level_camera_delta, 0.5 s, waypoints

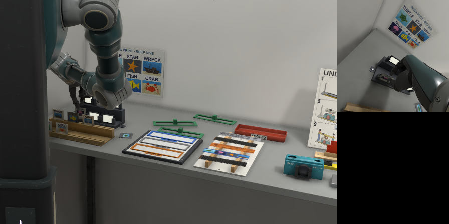R -322 575 1805, 5 99 9, 47 -11 87, 3, tips 16 32 124, 16 56 125, 6 45 64, -10 43 56, -22 42 51. Base. Camera 651, 1 31 95, 100 -4 0

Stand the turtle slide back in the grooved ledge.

R536484476499472499503t499498501i499507500m500498507r500497508l501498509 B500500500
